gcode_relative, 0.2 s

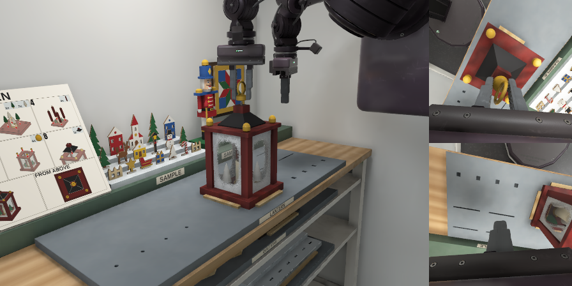R 449 -217 240, 0 0 -100, -27 96 0, 0. L 447 3 278, 0 1 -100, 90 44 1, 24. Base. Camera -83 719 391, 64 -73 -26, -76 -65 -3

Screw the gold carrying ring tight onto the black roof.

T2 G91 G1 X-0.4 Y0.4 Z-7.5 A0.0 B0.0 C0.0 S0.2
